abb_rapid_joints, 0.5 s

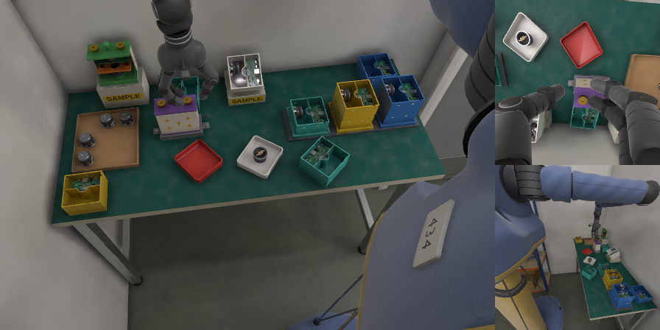R joints 82 70 -96 112 -79 -7 108, 623 -488 216, -1 1 -100, 92 40 0, 38, tips 0 -32 176, 15 29 177, -15 29 177. Torso joints 892. Base. Camera 286 126 980, 15 -50 -85, -96 -27 -1
MoveAbsJ [82.3,69.5,-95.6,111.7,-79.2,-7.1,108.2], vmax, fine, tool0;
g_MoveTo 37.7;
Set_thumb [0.0,-31.6,175.9];
Set_index [15.2,28.6,177.3];
Set_middle [-15.2,28.6,177.3];
Set_torso [892.1];
Set_base [0.0,0.0,0.0];

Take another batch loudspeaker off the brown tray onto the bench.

MoveAbsJ [84.4,56.5,-100.4,90.4,-75.0,-4.0,80.7], vmax, fine, tool0;
g_MoveTo 39.7;
Set_thumb [0.0,-31.5,175.9];
Set_index [15.2,30.4,177.6];
Set_middle [-15.2,30.4,177.6];
Set_torso [896.1];
